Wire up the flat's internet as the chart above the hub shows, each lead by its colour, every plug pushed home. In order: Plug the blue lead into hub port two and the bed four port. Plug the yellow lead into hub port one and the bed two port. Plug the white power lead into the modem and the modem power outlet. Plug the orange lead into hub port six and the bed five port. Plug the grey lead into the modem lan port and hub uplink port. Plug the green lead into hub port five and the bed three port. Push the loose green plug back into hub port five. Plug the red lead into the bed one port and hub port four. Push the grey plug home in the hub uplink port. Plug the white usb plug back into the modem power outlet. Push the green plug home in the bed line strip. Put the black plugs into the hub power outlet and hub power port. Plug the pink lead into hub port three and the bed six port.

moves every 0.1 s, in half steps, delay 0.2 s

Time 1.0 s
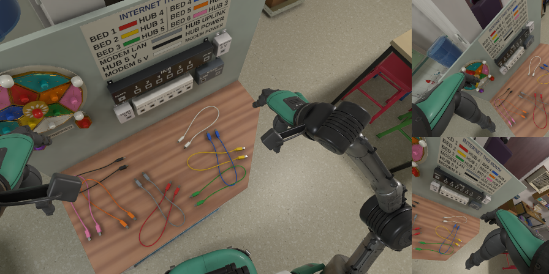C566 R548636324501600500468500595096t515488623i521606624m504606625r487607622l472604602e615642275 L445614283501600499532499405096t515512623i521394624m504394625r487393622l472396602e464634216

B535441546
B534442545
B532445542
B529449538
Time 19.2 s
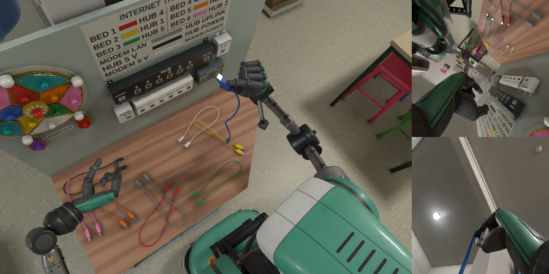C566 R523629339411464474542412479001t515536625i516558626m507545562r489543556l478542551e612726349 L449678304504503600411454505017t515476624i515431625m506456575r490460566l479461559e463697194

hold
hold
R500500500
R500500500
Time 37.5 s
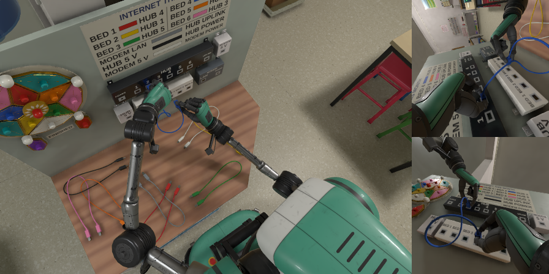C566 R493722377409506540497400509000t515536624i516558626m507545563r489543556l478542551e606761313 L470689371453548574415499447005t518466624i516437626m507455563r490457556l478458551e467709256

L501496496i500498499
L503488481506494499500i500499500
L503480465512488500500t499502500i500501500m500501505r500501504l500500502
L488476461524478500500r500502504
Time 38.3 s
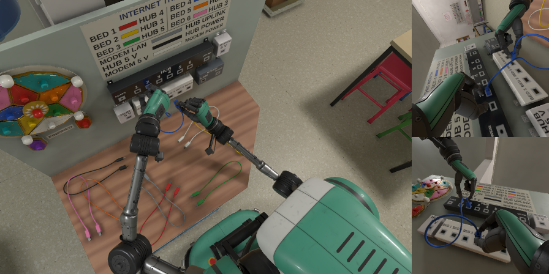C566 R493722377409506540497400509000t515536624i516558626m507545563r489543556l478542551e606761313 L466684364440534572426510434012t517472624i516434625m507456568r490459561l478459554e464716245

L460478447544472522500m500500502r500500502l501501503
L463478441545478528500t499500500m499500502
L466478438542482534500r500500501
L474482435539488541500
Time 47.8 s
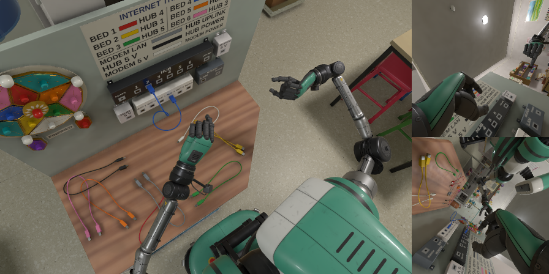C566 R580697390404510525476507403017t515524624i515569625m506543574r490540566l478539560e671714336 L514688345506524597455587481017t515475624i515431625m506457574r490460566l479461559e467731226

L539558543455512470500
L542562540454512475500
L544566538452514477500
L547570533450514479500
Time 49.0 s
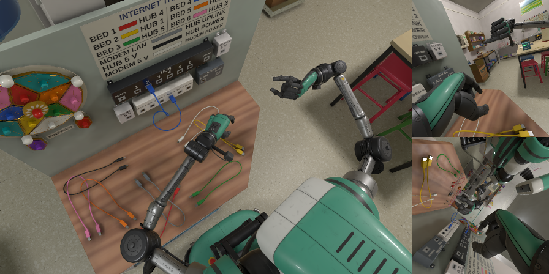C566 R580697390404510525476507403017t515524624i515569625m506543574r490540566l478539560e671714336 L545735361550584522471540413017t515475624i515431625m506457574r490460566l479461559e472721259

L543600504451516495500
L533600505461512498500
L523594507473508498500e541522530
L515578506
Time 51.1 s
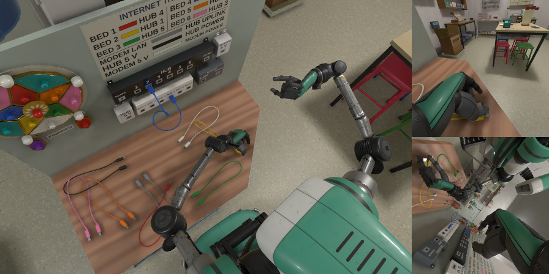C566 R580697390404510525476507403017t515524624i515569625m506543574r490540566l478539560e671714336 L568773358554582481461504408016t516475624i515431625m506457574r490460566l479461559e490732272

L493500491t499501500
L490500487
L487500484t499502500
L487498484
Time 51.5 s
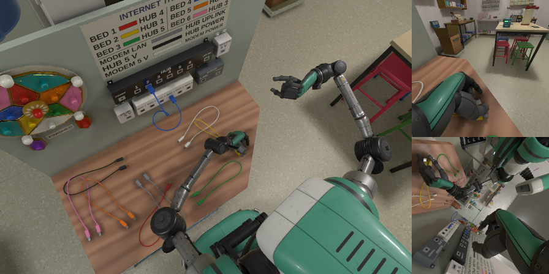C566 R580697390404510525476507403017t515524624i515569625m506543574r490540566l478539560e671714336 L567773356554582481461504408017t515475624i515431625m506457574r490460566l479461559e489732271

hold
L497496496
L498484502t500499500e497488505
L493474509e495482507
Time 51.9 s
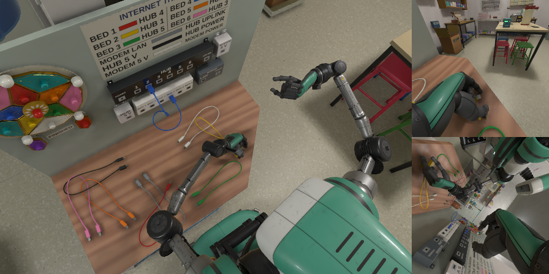C566 R580697390404510525476507403017t515524624i515569625m506543574r490540566l478539560e671714336 L565773354554582481461504408018t515476624i515431625m506457574r490460566l479461559e487733269

L477474520e497484509
L463482526e501490508
L460488532e505492509
L470494529e508494513
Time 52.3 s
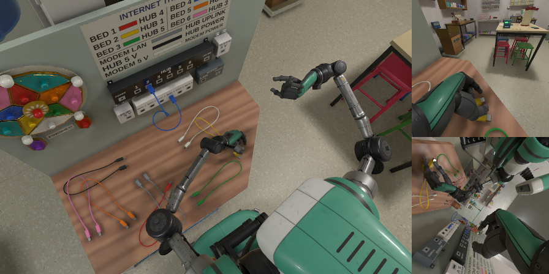C566 R580697390404510525476507403017t515524624i515569625m506543574r490540566l478539560e671714336 L561769357554582481461504408017t515476624i515431625m506457574r490460566l479461559e486730270

L485498519
hold
hold
L500500498
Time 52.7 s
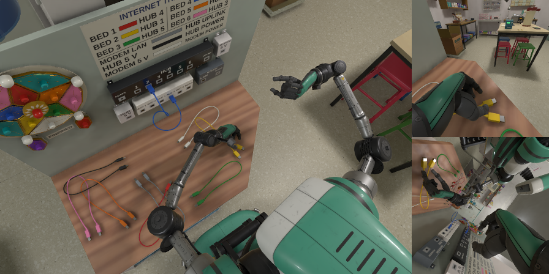C566 R580697390404510525476507403017t515524624i515569625m506543574r490540566l478539560e671714336 L557768361554582481460504408017t515475624i515431625m506457574r490460566l479461559e488729272

hold
hold
L497510496498500500500t500497500i500503500
L497520492494502499500t500496499i500504499
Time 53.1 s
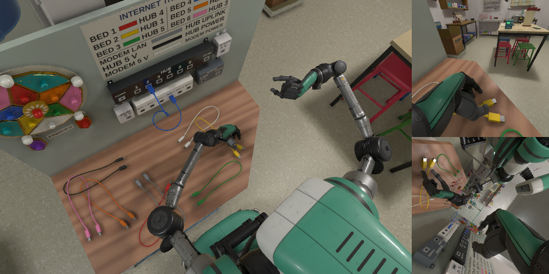C566 R580697390404510525476507403017t515524624i515569625m506543574r490540566l478539560e671714336 L557768361554582481461504408017t515475624i515431625m506457574r490460566l479461559e487729272

L501524492492502499500t501487497i502513497m500500498r500500498l500500499
L505522493494500499500t500499500i500502500m501500500r500500501l500500501
L507518495496500501500t501491498i501509498m500500499r500500499l500500499
L507514495t500504502i499496502m500500501r500500501l500500501
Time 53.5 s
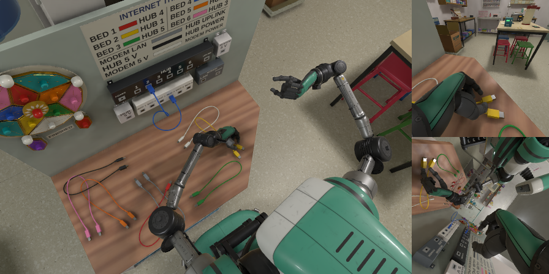C566 R580697390404510525476507403017t515524624i515569625m506543574r490540566l478539560e671714336 L557772360554581477460501408004t516467623i516439624m506457573r490460565l479461559e489730272

L503508495t499500501i499496501
Lt500497500i500503500
L500500498t501484495i502518494m500500498r500500497l501500498
L502496498t503474489i505528488m500500497
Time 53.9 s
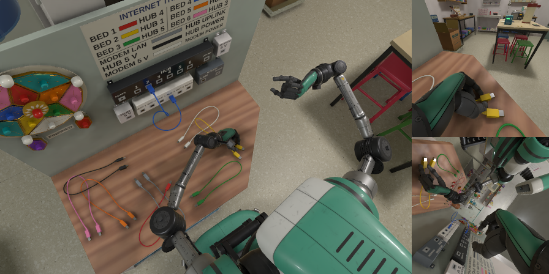C566 R580697390404510525476507403017t515524624i515569625m506543574r490540566l478539560e671714336 L558774359554581476460500408007t516468624i515436625m506457574r490460566l478461560e489731272

L514470496506496499500t501481493i503519493m500500497l501499497
L521438495510490500500t501490497i502510497m500500497r500500497l501500497
L516408483508480501500m500500497e455458485
L499392470502470502500t501489496i502512496m500500497r500500497l500500498e444446476
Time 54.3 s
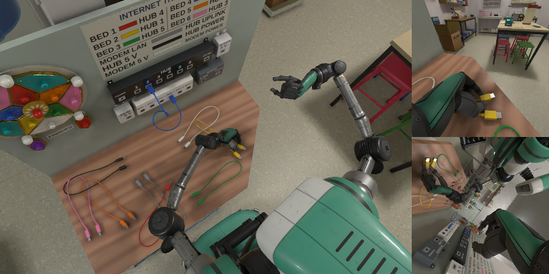C566 R580697390404510525476507403017t515524624i515569625m506543574r490540566l478539560e671714336 L560768358555581481463503407002t515466623i516440625m506457570r490460563l479460556e487730271

L488384457498466500500m500500497r500500497l500500498e440444467
L481386452496464499500t501486495i502515494m500500497l500500498e446446466
L476386449496462499500t502483494i503518493m500500497r500499497l500499498
L474388445496462499500t502480493i503520492m500500497l500499498
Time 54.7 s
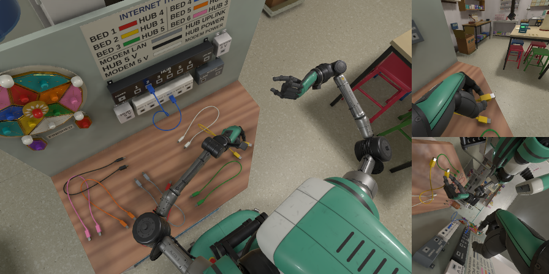C566 R580697390404510525476507403017t515524624i515569625m506543574r490540566l478539560e671714336 L558745351557582494485503401003t515466623i516440625m506456567r490460559l479461554e475718264

L471388444496462499500t503477491i504522491
L467390444494464499500t503474489i505525489m500499498r500499499l500499499
L468390446496464499500e476438475
L468390446496464501500t503473489i505526488m500499499r500499499l500499499
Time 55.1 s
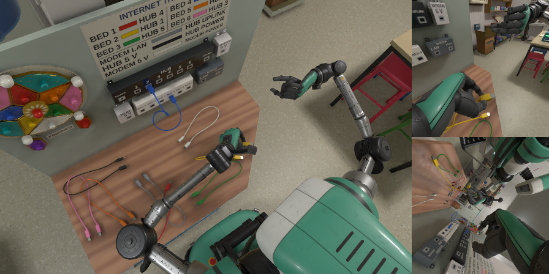C566 R580697390404510525476507403017t515524624i515569625m506543574r490540566l478539560e671714336 L552722341557582509513501401002t516465623i516441625m506456564r490459557l478459552e467708257

L466388449496462501500r499499499
L466388449498462500500
L470388452498464500500
L471388456498464500500e508422497
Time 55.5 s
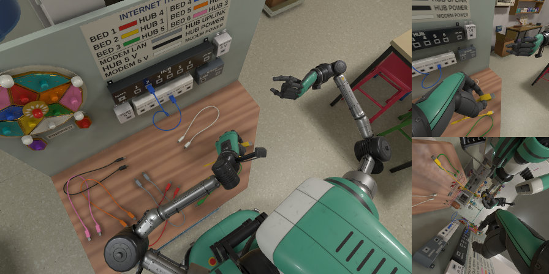C566 R580697390404510525476507403017t515524624i515569625m506543574r490540566l478539560e671714336 L545699330553582524540501408002t516465624i516440625m506455563r490458556l478458551e464694253

L476392461498466500500e512418496
L479394467498468500500
L482400472498470500500
L484404476498470500500
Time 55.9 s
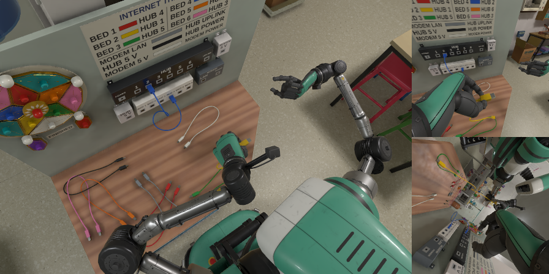C566 R580697390404510525476507403017t515524624i515569625m506543574r490540566l478539560e671714336 L539677323545582536562501421002t516465624i516440625m506455563r490458556l478458551e466678252

L487410482498472500500e526420486
L492416485498474500500t503477490i504524489r500499500e530412469
L494420487500476500500t502484494i503517494r500499499e533414461
L494426489500478500500t501490497i501511496e537424462
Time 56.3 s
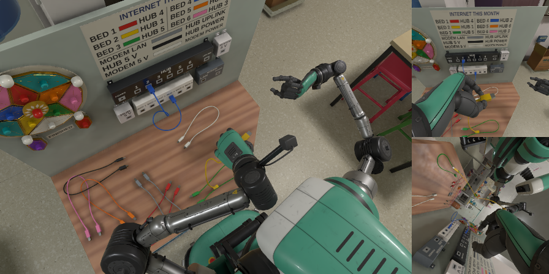C566 R580697390404510525476507403017t515524624i515569625m506543574r490540566l478539560e671714336 L536658319537582544576500435002t516465624i517440625m506455563r490458556l478458551e472662250

L495430493500480500500e539430462
L495438495500482500500t502489497i501512496e539444474
L497442496502482500500e535458489
L500450498500484500500e533468501
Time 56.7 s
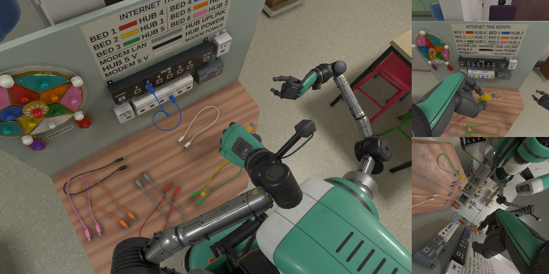C566 R580697390404510525476507403017t515524624i515569625m506543574r490540566l478539560e671714336 L535643317530582548585500447004t515466624i516440625m506455563r490457555l478458551e480647243

L500456500500490500500
L500464500500494502500
L498478500
hold
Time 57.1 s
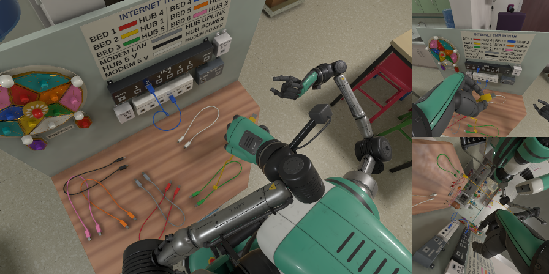C566 R580697390404510525476507403017t515524624i515569625m506543574r490540566l478539560e671714336 L534634317526582551589500455003t516466624i516440625m506455563r490457555l478458551e486642243

hold
hold
hold
hold
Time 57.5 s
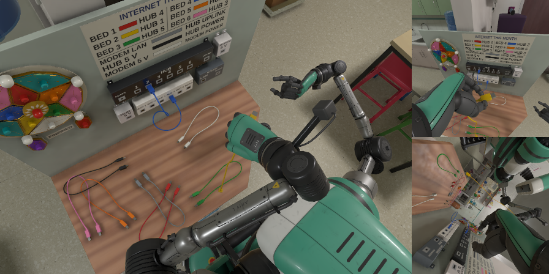C566 R580697390404510525476507403017t515524624i515569625m506543574r490540566l478539560e671714336 L534633317526582551589500455003t516466624i516440625m506455563r490457555l478458551e486641243

hold
hold
hold
hold
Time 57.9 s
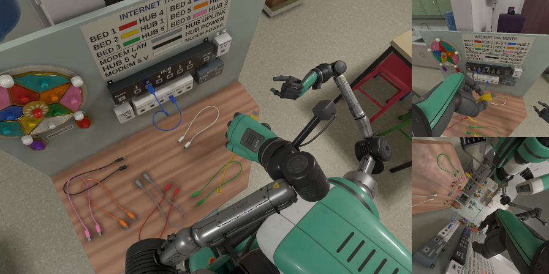C566 R580697390404510525476507403017t515524624i515569625m506543574r490540566l478539560e671714336 L534633317526582551589500455003t516466624i516440625m506455563r490457555l478458551e486641243

hold
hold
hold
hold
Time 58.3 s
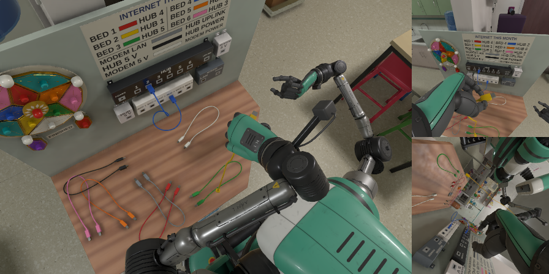C566 R580697390404510525476507403017t515524624i515569625m506543574r490540566l478539560e671714336 L534633317526582551589500455003t516466624i516440625m506455563r490457555l478458551e486641243

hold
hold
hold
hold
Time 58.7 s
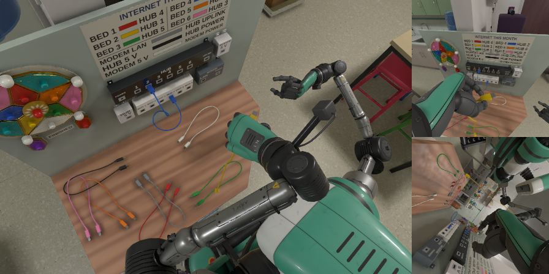C566 R580697390404510525476507403017t515524624i515569625m506543574r490540566l478539560e671714336 L534633317526582551589500455003t516466624i516440625m506455563r490457555l478458551e486641243

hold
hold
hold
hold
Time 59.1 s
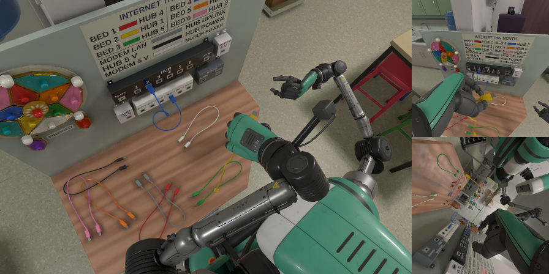C566 R580697390404510525476507403017t515524624i515569625m506543574r490540566l478539560e671714336 L534633317526582551589500455003t516466624i516440625m506455563r490457555l478458551e486641243

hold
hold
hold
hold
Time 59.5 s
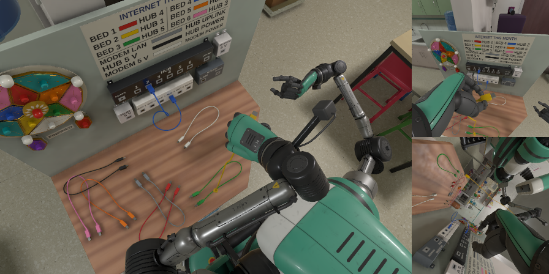C566 R580697390404510525476507403017t515524624i515569625m506543574r490540566l478539560e671714336 L534633317526582551589500455003t516466624i516440625m506455563r490457555l478458551e486641243

Lt503488496i501511496
hold
hold
hold
hold
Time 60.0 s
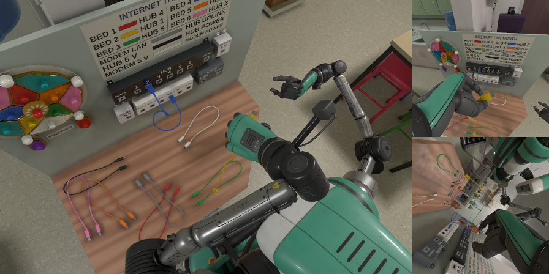C566 R580697390404510525476507403017t515524624i515569625m506543574r490540566l478539560e671714336 L534633317526582551589500455003t518466624i516440625m506455563r490457555l478458551e486641243

hold
Lt500488496
hold
hold
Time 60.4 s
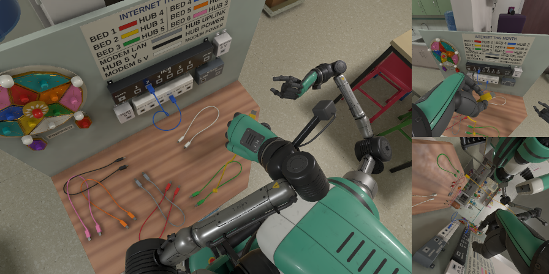C566 R580697390404510525476507403017t515524624i515569625m506543574r490540566l478539560e671714336 L534633317526582551589500455003t518466624i516440625m506455563r490457555l478458551e486641243

hold
R498502498502500500500
R483512494514496500500
R466522489526494500500
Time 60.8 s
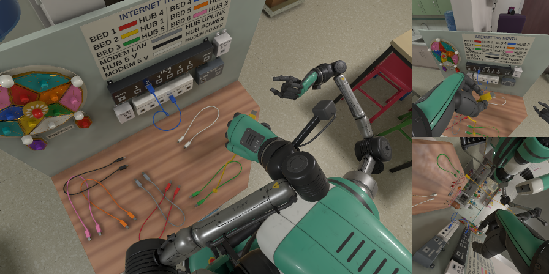C566 R580697390404510525476507403017t515524624i515569625m506543574r490540566l478539560e671714336 L534633317526582551589500455003t517466624i516440625m506455563r490457555l478458551e486641243

R459522486539490502500
R463514483547486505500 Lt499489496i502512496
R471502480554484508500
R477496479554484510500
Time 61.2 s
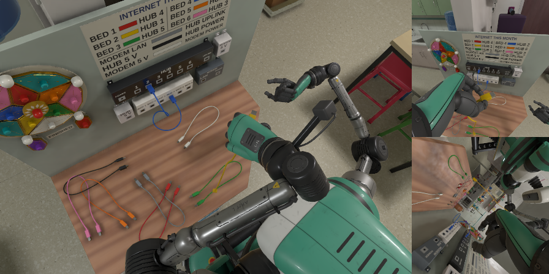C566 R573701388402504521481528406017t515524624i515569625m506543574r490540566l478539560e668717338 L534633317526582551589500455003t517466624i516440625m506455563r490457555l478458551e486641243

R480494477554482510500
R480494473552482510500
R477496471552480510500
R477498471552480510500
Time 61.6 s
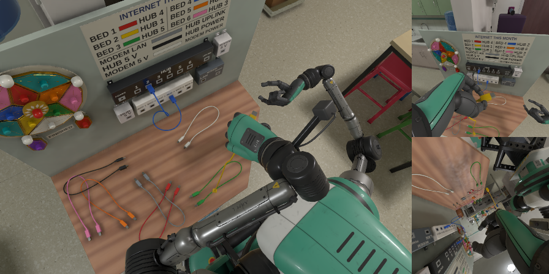C566 R568700382401491507489561422017t515524624i515569625m506543574r490540566l478539560e666719338 L534633317526582551589500455003t516466624i516440625m506455563r490457555l478458551e486641243

R477498469550478513500
R477498465550478513500
R474498461551476515500
R476498459549476515500
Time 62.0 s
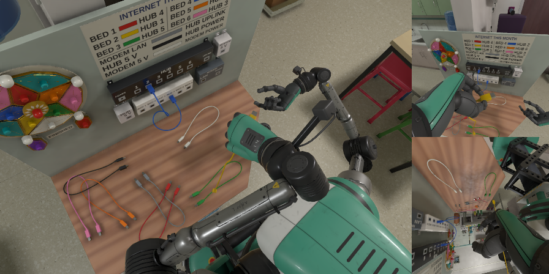C566 R563699375402484487493585448017t515524624i515569625m506543574r490540566l478539560e663722339 L534633317526582551589500455003t516466624i516440625m506455563r490457555l478458551e486641243

R477500455549474515500
R477500453547474515500
R478500451547472517500
R478500449545470517500
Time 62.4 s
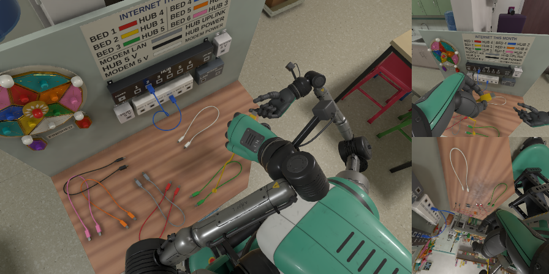C566 R558699365409482463489597480017t515524624i515569625m506543574r490540566l478539560e660725340 L534633317526582551589500455003t516466624i516440625m506455563r490457555l478458551e486641243

R480500448545470517500
R480502448545470517500
R482504448543468518500
R482506448543468518500
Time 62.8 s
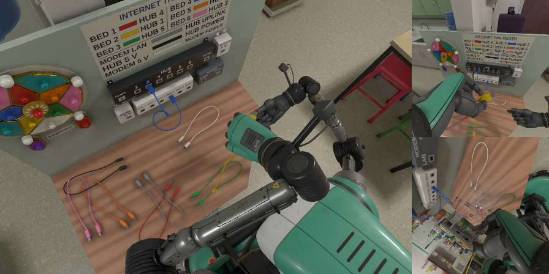C566 R554699354421488440478597509017t515524624i515569625m506543574r490540566l478539560e656728341 L534633317526582551589500455003t516466624i516440625m506455563r490457555l478458551e486641243

R482508450543468518500
R483512454543468518500
R481518456543468518500
R480522459545468517500
